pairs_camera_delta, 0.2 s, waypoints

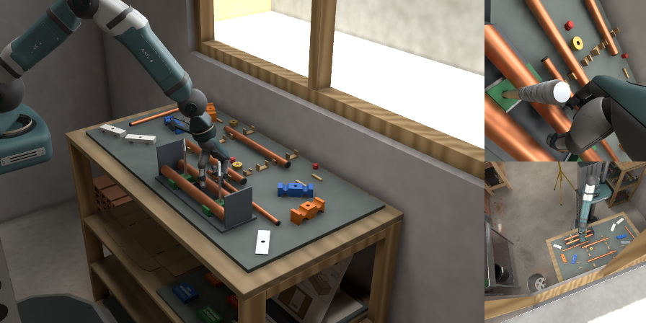R -85 62 1590, -16 99 5, 75 8 66, 22, tips 15 20 124, 15 72 125, 6 43 72. Base. Camera 853, -1 -88 -47

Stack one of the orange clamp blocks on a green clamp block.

position x=+1 y=-12 z=+1 rotation rx=+0.0 ry=-0.4 rz=-0.2 grip=+2 thumb thumb_x=+0 thumb_y=+0 thumb_z=+0 index index_x=-1 index_y=+4 index_z=+0 middle middle_x=+0 middle_y=+0 middle_z=+2 | base forward=+0 left=+0 turn_left=+0.0
